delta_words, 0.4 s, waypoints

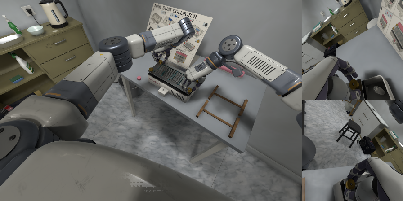R 189 428 375, -2 100 0, -99 -2 -15, 23, tips 15 27 124, 23 65 126, 7 65 126, -10 40 66, -21 39 60. L 60 428 604, 1 100 1, 90 0 -44, 26, tips 15 -26 124, 24 -67 125, 6 -66 125, -10 -40 66, -22 -39 59. Base. Head 23 54. Camera 521, 0 81 58, 100 0 0

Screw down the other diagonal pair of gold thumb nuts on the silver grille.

R right 1 down 1 away 1 ccw 16 tipright 1 close 19t501509498i500492498m499493498r500501499l500500499 L down 1 tipnear 1 ccw 16 close 18t500498500i500502500m500503499r500500500l500500500 B500500500
